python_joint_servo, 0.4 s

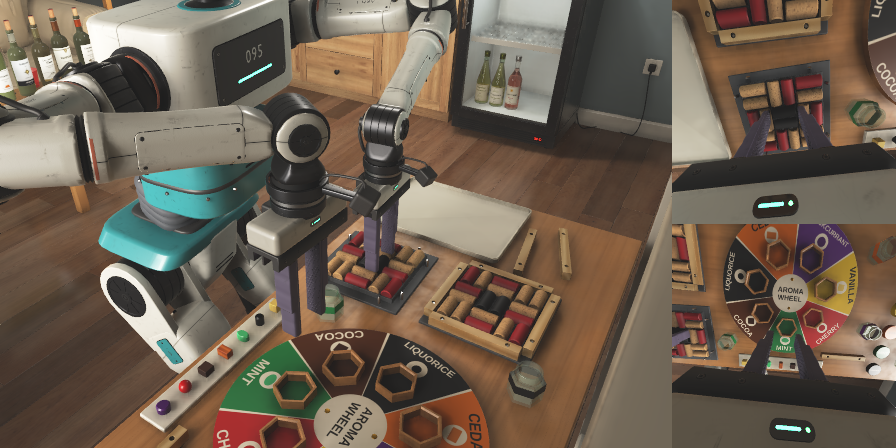R joints 120 64 -116 116 -78 86 -122, 400 -300 167, 0 0 -100, -17 -99 0, 40. L joints 99 14 -114 106 -87 67 85, 375 22 39, 0 0 -100, -8 -100 0, 52. Torso joints 291. Base. Camera 688 -773 668, -38 75 -55, 89 45 -1
right.servo_j([2.088, 1.112, -2.020, 2.020, -1.364, 1.498, -2.122])
right.gripper.move(0.040)
left.servo_j([1.726, 0.244, -1.987, 1.848, -1.523, 1.168, 1.479])
left.gripper.move(0.052)
torso.move(0.291)
base.move(0.000, 0.000, 0.000)

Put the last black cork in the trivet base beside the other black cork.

left.servo_j([1.738, 0.248, -1.975, 1.850, -1.508, 1.180, 1.472])
left.gripper.move(0.012)
